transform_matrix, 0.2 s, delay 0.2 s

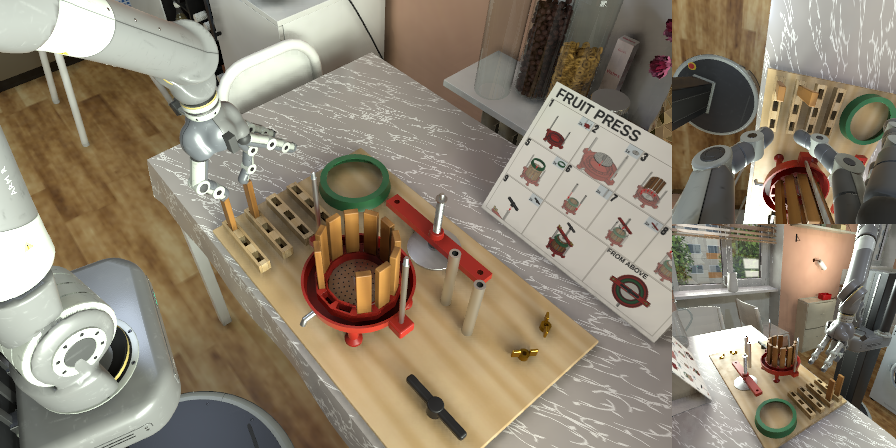R 358 264 201, 8 2 -100, 94 34 8, 26, tips 0 -26 176, 30 124 157, 0 23 179, -30 125 157. Camera 265 -472 899, 24 60 -76, 90 -42 -5
matrix: -0.343 0.936 0.080 0.358 0.939 0.343 0.023 0.264 -0.006 0.083 -0.997 0.201; gripper: 0.026; thumb: 0.000 -0.026 0.176; index: 0.030 0.124 0.157; middle: 0.000 0.023 0.179; ring: -0.030 0.125 0.157

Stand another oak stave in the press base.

matrix: -0.213 0.973 0.085 0.339 0.977 0.212 0.021 0.309 0.003 0.087 -0.996 0.170; index: 0.030 0.125 0.157
